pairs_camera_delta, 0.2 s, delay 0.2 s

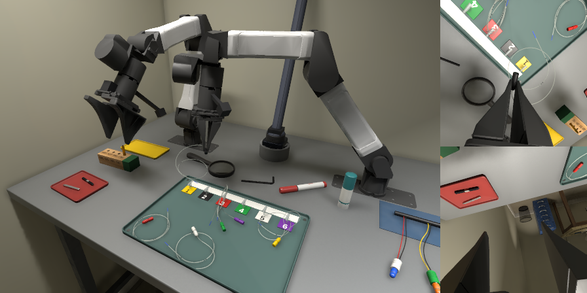R -265 -25 656, -34 93 -17, 84 22 -50, 75. L -36 0 632, -12 94 32, -98 -7 -17, 7. Camera 422, -1 -89 -46

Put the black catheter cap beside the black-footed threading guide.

R: position x=+0 y=+0 z=+0 rotation rx=+0.0 ry=+0.1 rz=-0.1 | L: position x=-9 y=+33 z=+19 rotation rx=-1.2 ry=+7.4 rz=-2.1 grip=-3
